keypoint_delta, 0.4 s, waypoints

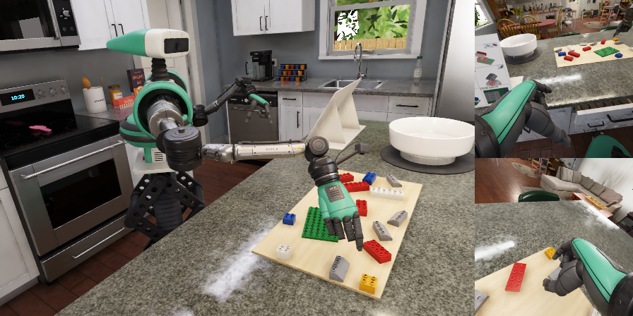R 238 465 635, 28 96 -2, -1 -2 -100, 30, tips 15 16 124, 15 77 125, 6 44 74, -10 40 66, -22 39 60. L 69 392 1440, -18 87 -46, -92 1 39, 72, tips 15 12 123, 16 -106 124, 6 -43 75, -10 -40 67, -21 -39 59. Base. Camera 1468, -3 36 93, 100 7 0

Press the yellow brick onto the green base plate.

R475529456565472439528473457t500500500i500500500m500499500r500501500l501500499 L500500500504500498496500502t500500500i500500500m500500500r500500500l499500500 B500500500
